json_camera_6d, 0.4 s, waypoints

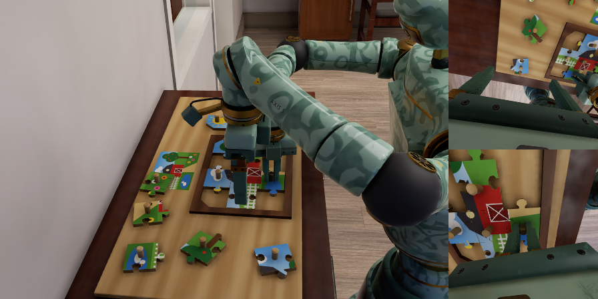R 115 63 1128, 5 82 57, 100 -7 1, 13. L 36 46 817, 5 82 57, 14 -57 81, 110. Base. Camera 1655, -5 -82 -57
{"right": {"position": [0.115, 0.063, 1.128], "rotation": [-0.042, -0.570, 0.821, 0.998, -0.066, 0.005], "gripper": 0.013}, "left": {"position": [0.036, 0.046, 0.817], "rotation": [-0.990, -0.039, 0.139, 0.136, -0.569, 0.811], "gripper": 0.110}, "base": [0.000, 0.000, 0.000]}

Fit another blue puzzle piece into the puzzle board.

{"right": {"position": [0.116, 0.061, 1.126], "rotation": [-0.042, -0.570, 0.821, 0.998, -0.067, 0.005], "gripper": 0.038}, "left": {"position": [0.036, 0.046, 0.817], "rotation": [-0.990, -0.039, 0.138, 0.136, -0.569, 0.811], "gripper": 0.110}, "base": [0.000, 0.000, 0.000]}
